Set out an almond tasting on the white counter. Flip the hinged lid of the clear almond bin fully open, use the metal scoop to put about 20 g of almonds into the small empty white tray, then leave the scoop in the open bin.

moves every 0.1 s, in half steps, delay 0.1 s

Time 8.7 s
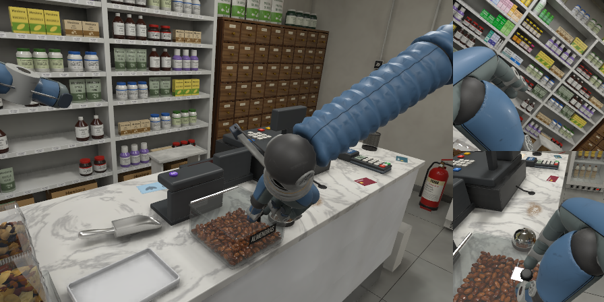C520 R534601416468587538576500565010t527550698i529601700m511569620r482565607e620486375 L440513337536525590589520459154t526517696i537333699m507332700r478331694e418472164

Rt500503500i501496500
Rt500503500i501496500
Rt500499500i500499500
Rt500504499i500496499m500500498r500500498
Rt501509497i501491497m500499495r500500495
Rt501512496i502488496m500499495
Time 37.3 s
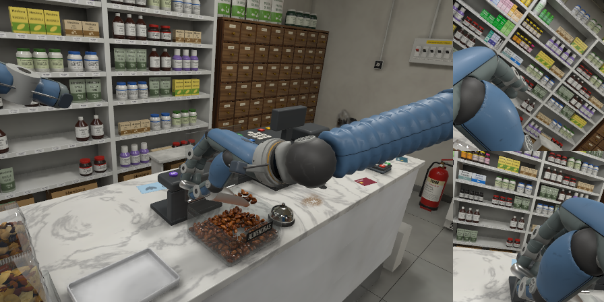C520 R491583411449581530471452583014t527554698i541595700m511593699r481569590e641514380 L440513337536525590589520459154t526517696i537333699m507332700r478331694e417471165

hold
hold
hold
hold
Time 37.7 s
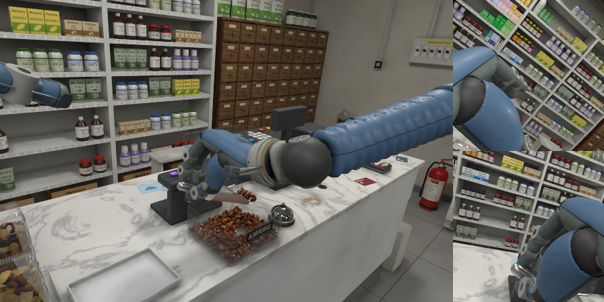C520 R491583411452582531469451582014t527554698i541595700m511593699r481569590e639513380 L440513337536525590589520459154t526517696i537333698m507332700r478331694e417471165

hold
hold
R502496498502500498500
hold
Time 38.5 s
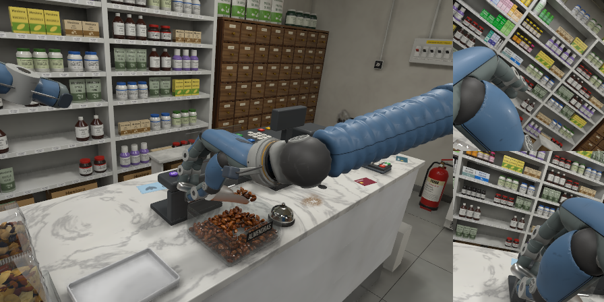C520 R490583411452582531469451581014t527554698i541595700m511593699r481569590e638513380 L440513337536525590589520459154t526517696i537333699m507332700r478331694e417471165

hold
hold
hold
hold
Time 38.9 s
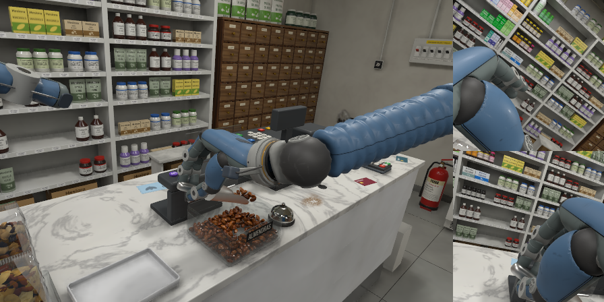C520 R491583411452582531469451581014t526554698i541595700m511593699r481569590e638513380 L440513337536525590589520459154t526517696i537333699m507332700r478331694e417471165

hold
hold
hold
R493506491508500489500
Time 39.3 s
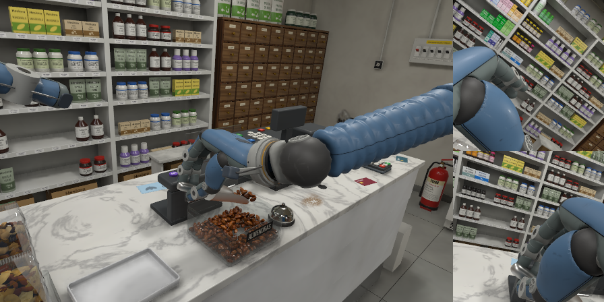C520 R491583411452582531469451581014t526554698i541595700m511593699r481569590e638513380 L440513337536525590589520459154t526517696i537333698m507332700r478331694e417471165

R484518486518500475500e429492501
R477528481525502464500e399488500
R477534481528502459500
R481534485530502457500
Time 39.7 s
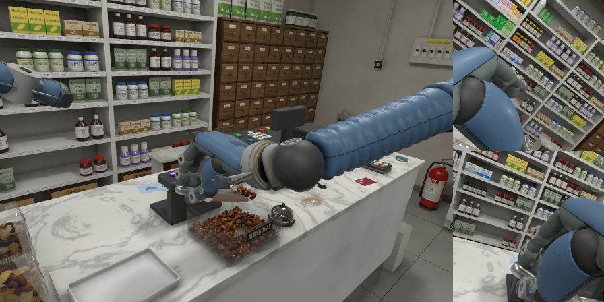C520 R489586410460584536464449578014t526554698i541595700m511593699r481569590e632512381 L440513337536525590589520459154t526517696i537333699m507332700r478331694e418472165

R486536488530502457500
R493540491530502457500
R497540494530502457500e396494484
R502542498530502457500e406502484
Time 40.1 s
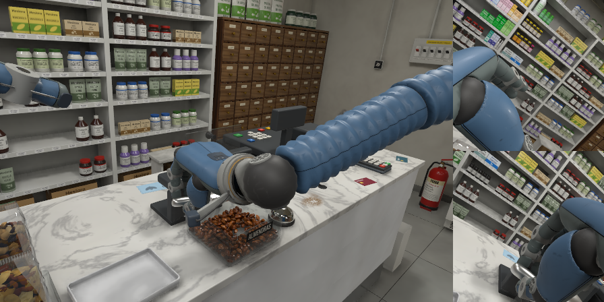C520 R487592409480584549453447571014t526554698i541595700m511593699r481569590e616509380 L440513337536525590589520459154t526517696i537333699m507332700r478331694e418472164

R506542501528502459500e410506482
R506530501520500471500
R506514499511500482500
R504502499
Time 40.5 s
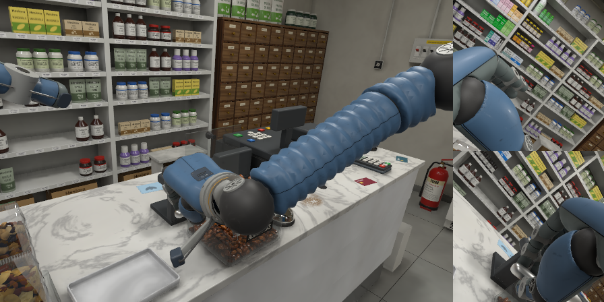C520 R489599410498579561443449564014t527554698i541595700m511593699r481569590e603509378 L440513337536525590589520459154t526517696i537333699m507332700r478331694e418472164

hold
hold
hold
hold
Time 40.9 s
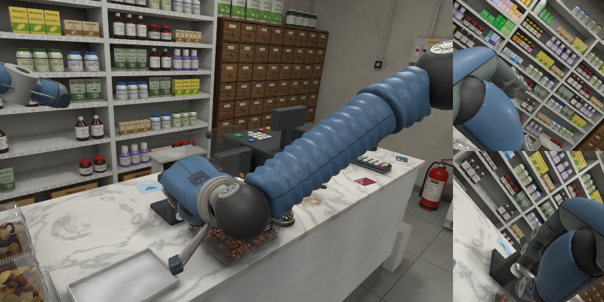C520 R489599410501578563441450563014t527554698i541595700m511593699r481569590e601509377 L440513336536525590589520459154t526517696i537333699m507332700r478331694e418472164

hold
R504496499
hold
hold
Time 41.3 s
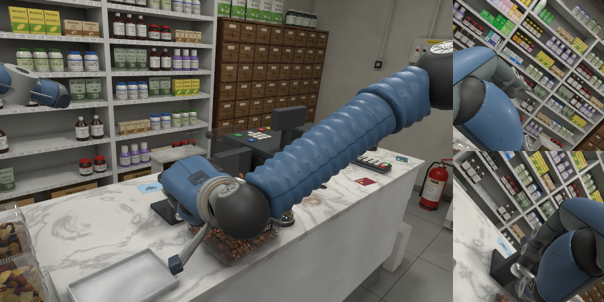C520 R489599410500578563441450563014t526554698i541595700m511593699r481569590e601509377 L440513337536525590589520459154t526517696i537333698m507332700r478331694e418472164

hold
hold
R500480500492500513500
R496462499484502527500
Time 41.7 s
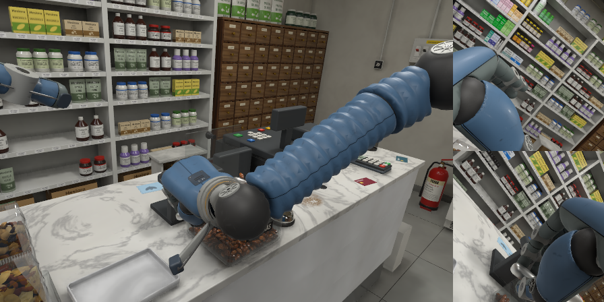C520 R489599410500578562441450563014t526554698i541595700m511593699r481569590e601509377 L440513337536525590589520459154t526517696i537333699m507332700r478331694e418472164

R496446501476502538500
R500440502472502543500e577508516
R505440503470502543500e583512515
R509442507470502543500
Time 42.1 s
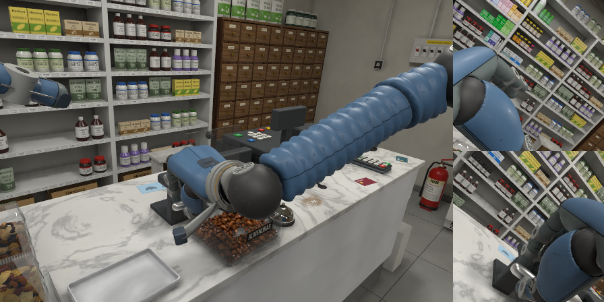C520 R487592409485584553452447570014t527554698i541595700m511593699r481569590e609508379 L440513336536525590589520459154t526517696i537333699m507332700r478331694e418472164

R514444512471502545500
R518446513473502545500
R525448516473502545500
R529452520473502545500
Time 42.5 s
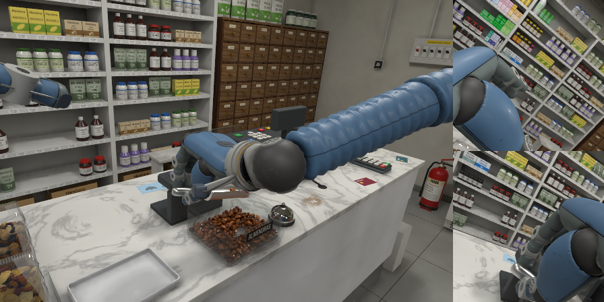C520 R488585410466585540465449579014t526554698i541595700m511593699r481569590e624510380 L440513337536525590589520459154t526517696i537333699m507332700r478331694e418472164

R534456523471502545500e599534499
R539460526470502543500e598538495
R541464528473502545500
R545468529473502545500
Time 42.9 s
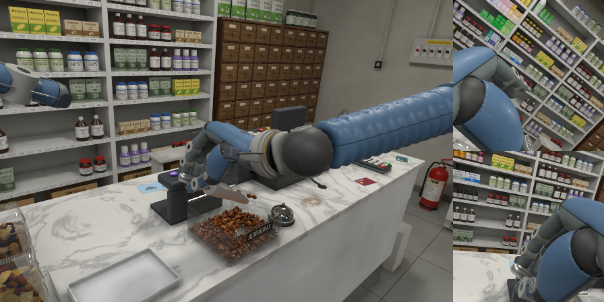C520 R491578413446579528478455586014t526554698i541595700m511593699r481569590e641514380 L440513337536525590589520459154t526517696i537333699m507332700r478331694e418472164

R549474529473502545500
R551478530473502545500
R553486530475504546500
R555492530475504546500
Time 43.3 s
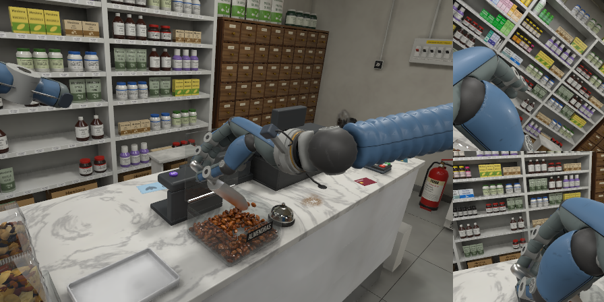C520 R498574417428567517489464593014t526554698i541595700m511593699r481569590e656519377 L440513337536525590589520459154t526517696i537333699m507332700r478331694e418472164

R557502529475504546500
R560506531475504546500
R564512532475504546500
R566516532475504546500
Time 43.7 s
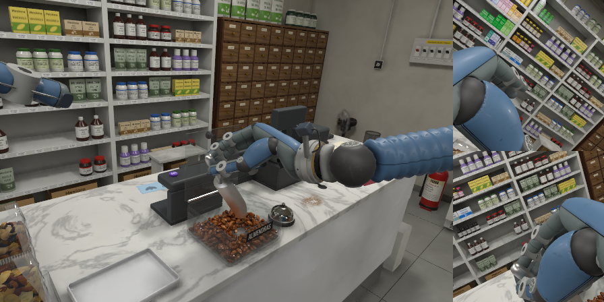C520 R505573422413549511498475597014t526554698i541595700m511593699r481569590e669526373 L440513337536525590589520459154t526517696i537333698m507332700r478331694e418472164

R568520534477504546500
R570524533477504546500
R572528533477506546500
R576530535475506546500
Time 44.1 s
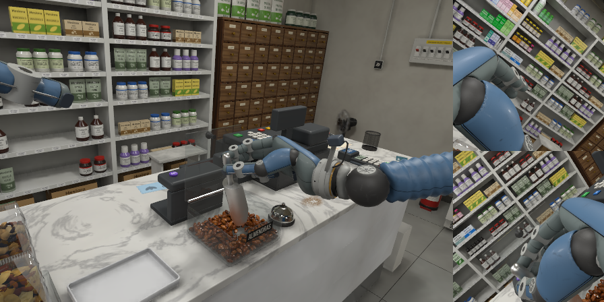C520 R515575427404527508505487599014t526554698i541595700m511593699r481569590e679533368 L440513337536525590589520459154t526517696i537333699m507332700r478331694e418472164

R578536534475506546500
R583540538475506546500e521546478
R587546537477504546500
R589550539477502546500
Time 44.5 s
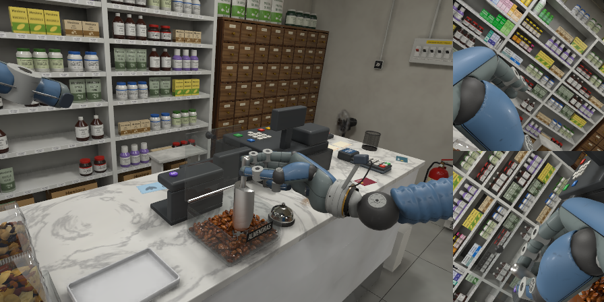C520 R527580433400503509509501600014t526554698i541595700m511593699r481569590e684539364 L440513337536525590589520459154t526517696i537333699m507332700r478331694e418472164

R585548537480500542500
R574542531481500535500
R554528522
R535516515493500507500
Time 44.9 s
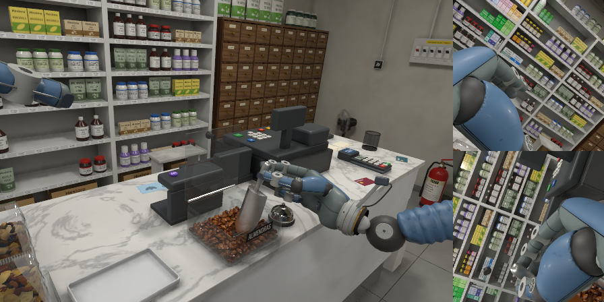C520 R541586439402481510507513599014t526554698i541595700m511593699r481569590e686545361 L440513337536525590589520459154t526517696i537333699m507332700r478331694e417472164

R522504509499502496500
R515498508502502489500
R515496506504502489500
R513492506504500489500t502527491
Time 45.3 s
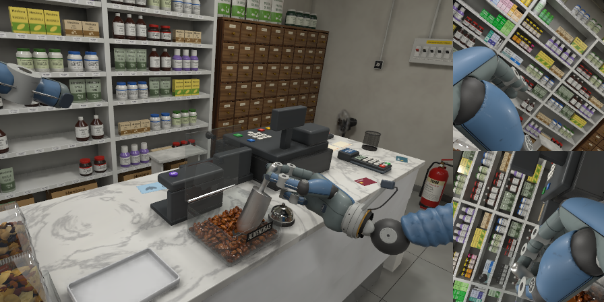C520 R544587441402481510508514599014t527554698i541596700m511592700r481569590e687545361 L440513337536525590589520459154t526517696i537333698m507332700r478331694e417472164

R513490506504500489500
R507486503506500487500
R489478494509500480500
R469470483514500472500
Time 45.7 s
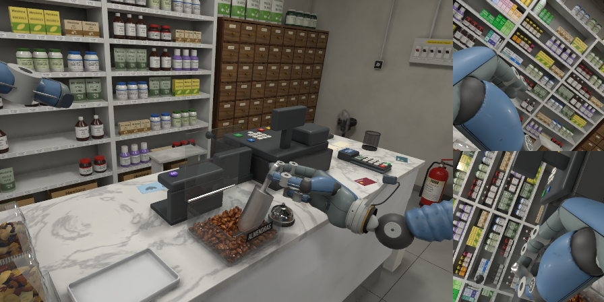C520 R546587442402486510508512599014t527554698i541596700m511592699r481569590e689543360 L440513337536525590589520459154t526517696i537333699m507332700r478331694e417472165

R452466475519500465500
R440466469520500460500
R436470466522500458500
R431472462522498458500
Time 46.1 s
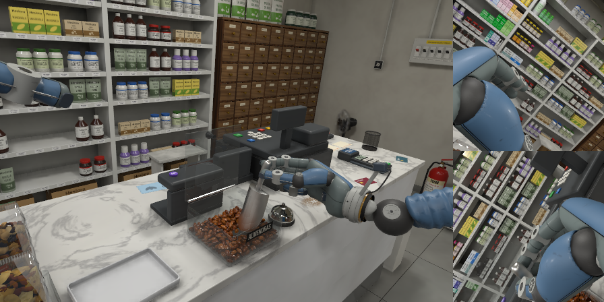C520 R539584439401503510510502599014t527554698i541596700m511592699r481569590e690539360 L440513337536525590589520459154t526517696i537333698m507332700r478331694e417472164

R427474461523496456500e471488521
R424478457525496454500e460486527
R422484456525494452500e452488530
R422490456525494452500
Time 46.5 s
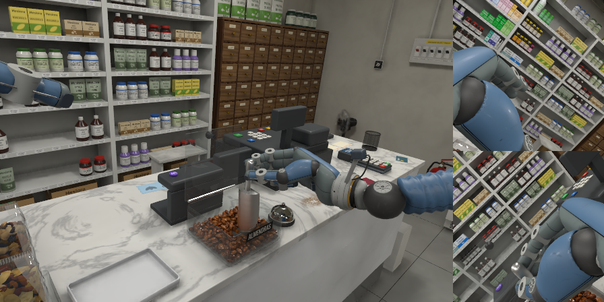C520 R528582434404526511508489599014t527554698i541596700m511592699r481569590e687536363 L440513337536525590589520459154t526517696i537333699m507332700r478331694e417472165

R422492456525494452500
R422494456527494451500
R426492455527494453500t501527491
R428488455527494453500
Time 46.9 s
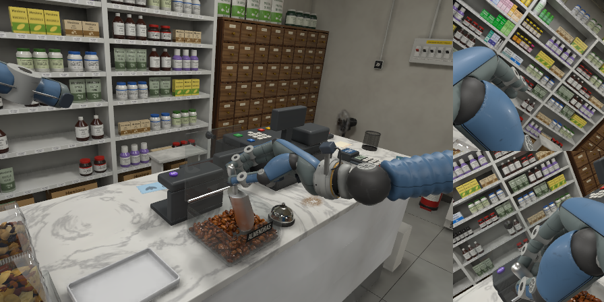C520 R516583428413548513501476597014t527554698i541596700m511592699r481569590e679533368 L440513337535525590589520459154t526517696i537333698m507332700r478331694e418472165

R432484456527494453500
R432482456527494453500
R434484456527494453500e398464534
R436488455527494453500
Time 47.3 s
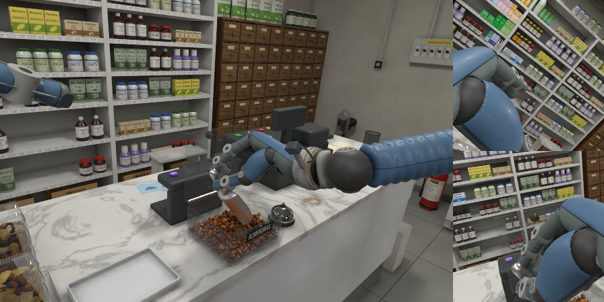C520 R506582422427566519491464593014t526554698i541595700m511592699r481569590e667527374 L440513337535525590589520459154t526517696i537333699m507332700r478331694e418472165

R441492457525494454500
R445498458527494453500
R449502459527496453500
R452506463527496453500
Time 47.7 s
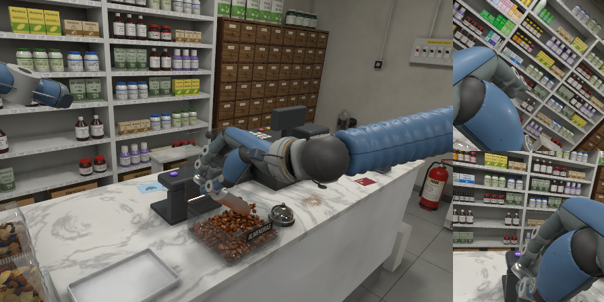C520 R498583417445579527478456587014t526554698i541595700m511592699r481569590e652521378 L440513337535525590589520459154t526517696i537333699m507332700r478331694e417472165

R456512464527496453500
R460518468527496453500e377474505
R467528471527496455500
R472536476529496455500
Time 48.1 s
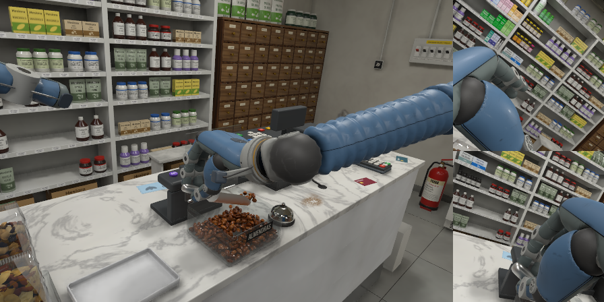C520 R492586413466586537465451580014t526554698i541595700m511592699r481569590e635515381 L440513337535525590589520459154t526517696i537333698m507332700r478331694e417472165

R478542479529496455500
R483544482529498455500
R490548485529498455500
R494548489528498457500e398502484
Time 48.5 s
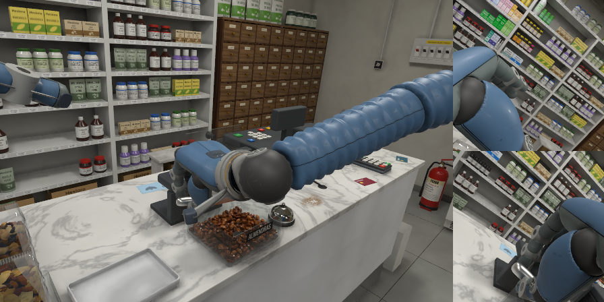C520 R489593411486586550452450572014t526554698i541595700m511592699r481569590e618512380 L440513337535525590589520459154t526517696i537333698m507332700r478331694e418472165

R499534492519498469500e429504487
Re456506491
R504504497505500491500
hold
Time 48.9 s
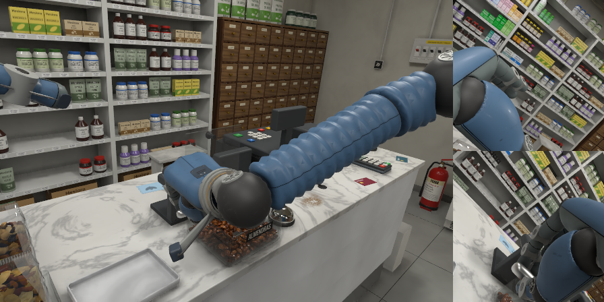C520 R489598410500581558443452567014t526554698i541595700m511592699r481569590e606512379 L440513337536525590589520459154t526517696i537333699m507332700r478331694e418472164

hold
hold
hold
hold
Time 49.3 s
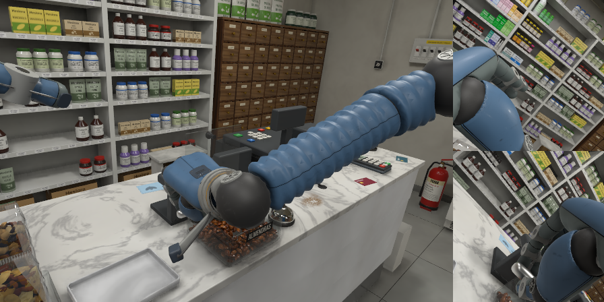C520 R490598410500581558443452567014t526554698i541595700m511592699r481569590e605512378 L440513337536525590589520459154t526517696i537333698m507332700r478331694e418472164

hold
hold
hold
hold
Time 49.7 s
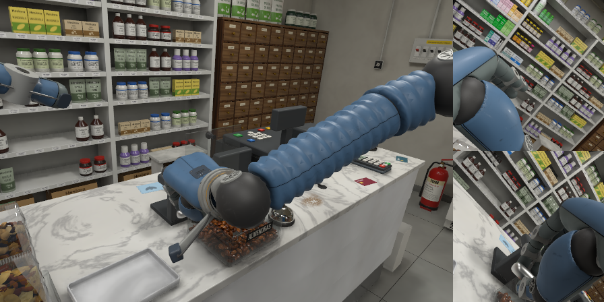C520 R489598410500581558443452567014t526554698i541595700m511592699r481569590e605512378 L440513337536525590589520459154t526517696i537333699m507332700r478331694e418472164

hold
R502492500498500502500
R500476500494502513500
R498454500486506527500
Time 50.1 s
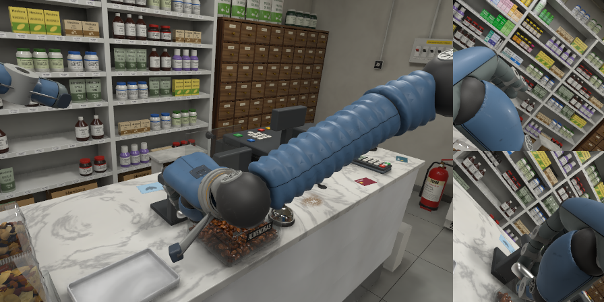C520 R489598410500581558443452567014t526554698i541595700m511592699r481569590e605512378 L440513337536525590589520459154t526517696i537333698m507332700r478331694e418472164

R498438502482508537500e550504510
R501430504478508542500e558512511
R507430507477508544500
R509432509477508544500
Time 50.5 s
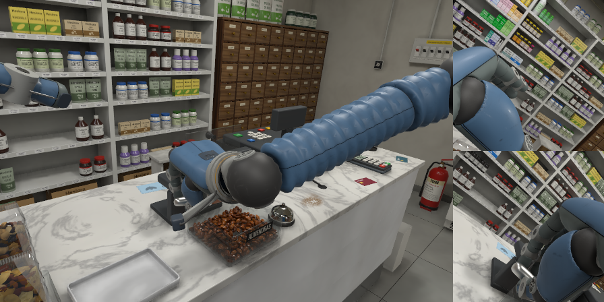C520 R488590410486585550455449573014t526554698i541595700m511592699r481569590e612511380 L440513337536525590589520459154t526517696i537333699m507332700r478331694e418472164

R516436512477508544500
R518442511477508544500
R523450515479508544500
R525460514477508544500
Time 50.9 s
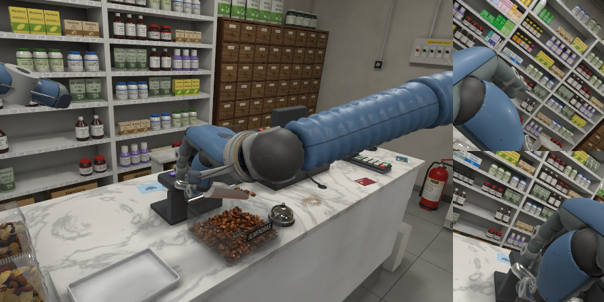C520 R489581411467585540470450582014t526554698i541595700m511592699r481569590e625513381 L440513337536525590589520459154t526517696i537333699m507332700r478331694e417472164

R527474516477508544500e573540501
R529488516477506544500
R529500516477504544500
R529512518477504544500
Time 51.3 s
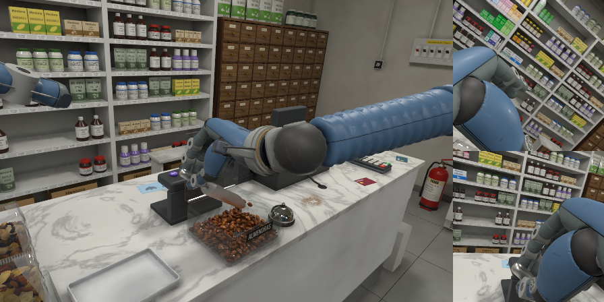C520 R492577413449580532485456588014t526554698i541595700m511592699r481569590e637517381 L440513337536525590589520459154t526517696i537333698m507332700r478331694e417472164

R527524514478502540500
R522532511483502531500
R517540505489502520500
R511542504
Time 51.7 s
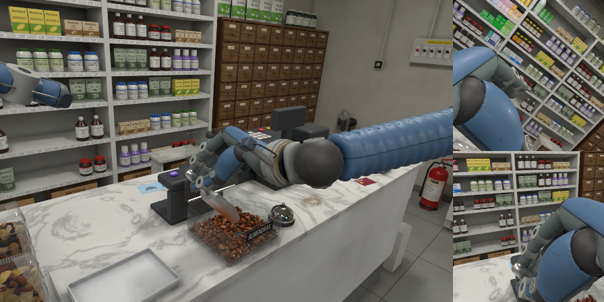C520 R494580415433571524495464593014t526554698i541595700m511592699r481569590e648524379 L440513337536525590589520459154t526517696i537333699m507332700r478331694e417472164

R509540503
R509536503502500498500
R508532501505500493500e490516502
R511530502506500489500e488514502
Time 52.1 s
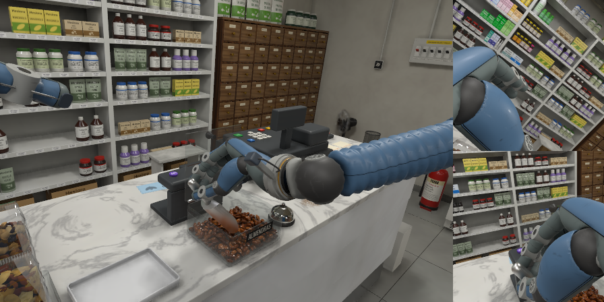C520 R496587416432569523496465593014t526554698i541595700m511592699r481569590e650528379 L440513337536525590589520459154t526517696i537333699m507332700r478331694e417472165

R509526503508500485500
R509524503509500482500
R509524503511500478500
R511524502513500478500
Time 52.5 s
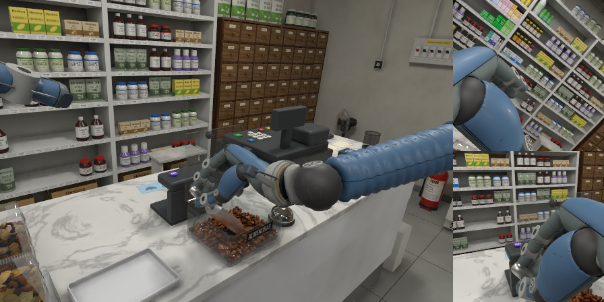C520 R497591416437573526493461592014t526554698i541595700m511593699r481569590e649529379 L440513337536525590589520459154t526517696i537333699m507332700r478331694e418472164

R513522504511500480500
R515520506509502482500
R520518509508502485500
R522514511506500487500
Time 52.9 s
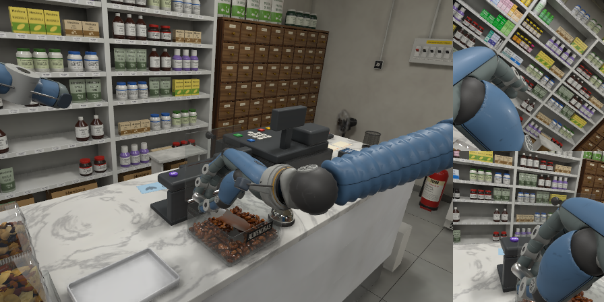C520 R499595417445578531489457589014t526554698i541595700m511593699r481569590e646528379 L440513337536525590589520459154t526517696i537333699m507332700r478331694e418472164

R524512512506500489500
R526508512505500491500
R524488510500502500500
R520466509492502511500
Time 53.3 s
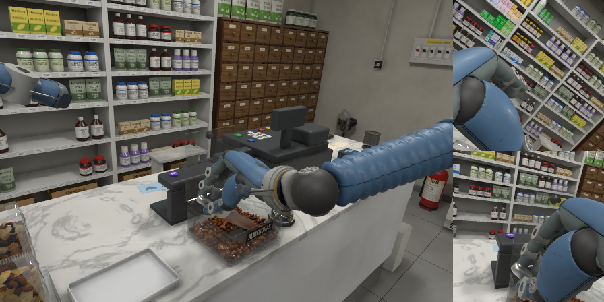C520 R502597419449580533486455588014t526554698i541595700m511593699r481569590e646527379 L440513337536525590589520459154t526517696i537333699m507332700r478331694e418472164

R511440506486502525500e543498493
R504424501479500536500
R493416493476500542500
R488420490478500542500
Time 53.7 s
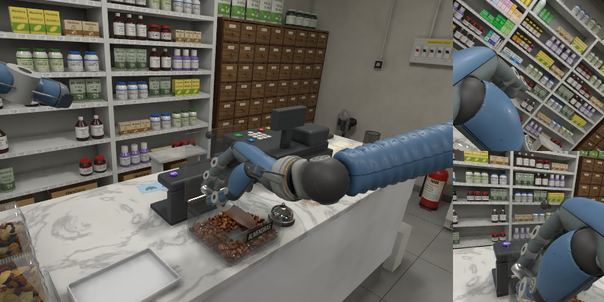C520 R503589420440575528492460591014t526554698i541595699m511593699r481569590e652526378 L440513337536525590589520459154t526517696i537333698m507332700r478331694e418472165

R488442490485500531500
R493464493 L499498496
hold
hold
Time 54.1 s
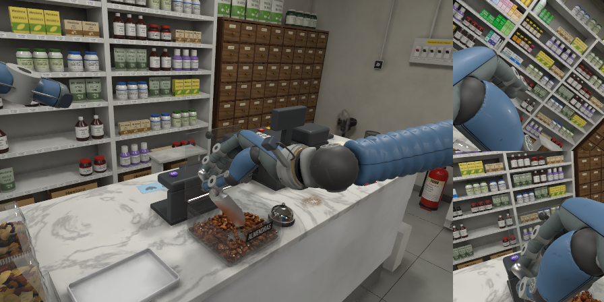C520 R501581418428566522498467594014t526554698i541595699m511593699r481569590e657526377 L440513337536525590589520459154t526517696i537333699m507332700r478331694e418472164

R502494498500500502500
hold
R501496496
R499496496
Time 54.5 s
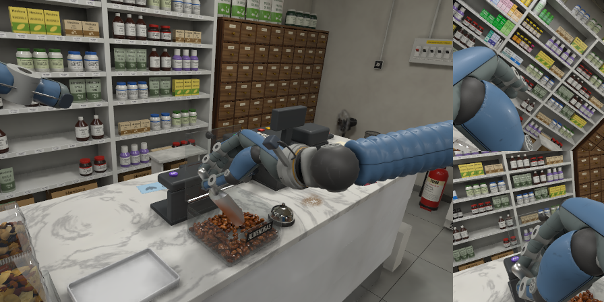C520 R501580419428565521499467595014t526554698i541595699m511593699r481569590e658526377 L440513337536525590589520459154t526517696i537333699m507332700r478331694e418472165

R499492496
R493468495503500495500
R489440492505500491500
R477418485506500487500e463462510
R468412477506502487500
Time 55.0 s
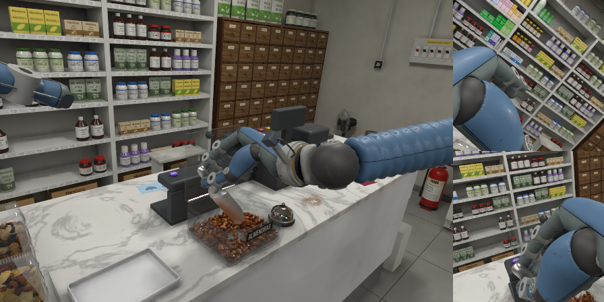C520 R500578418428566522498466594014t526554698i541595699m511593699r481569590e657525377 L440513337536525590589520459154t526517696i537333699m507332700r478331694e418472165

R452424463t504527491i498486495
R433438450
R417454436500500500500
R403466426499498504500e391494513
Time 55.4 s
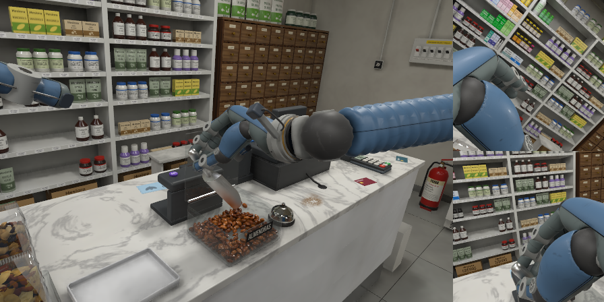C520 R494566414432570524497465594014t526554698i542595700m511593699r481569590e650519379 L440513337536525590589520459154t526517696i537333698m507332700r478331694e418472165

R400480421497496509500e384508508 L499496496
R400492417496496511500e387518506
R404504416496496513500e389524501
R408516415494496513500e392530499
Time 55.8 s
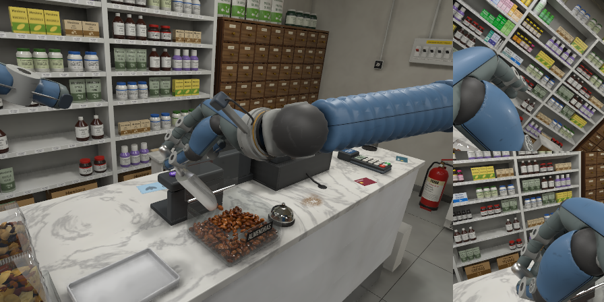C520 R479562404430568522497466594014t526554698i542595700m511593699r481569590e634518381 L440513337536525590589520459154t526517696i537333699m507332700r478331694e418472164

R412526417494496513500e398540494
R416534416492496513500
R420536419492496515500 L504496499
R425540423491496518500
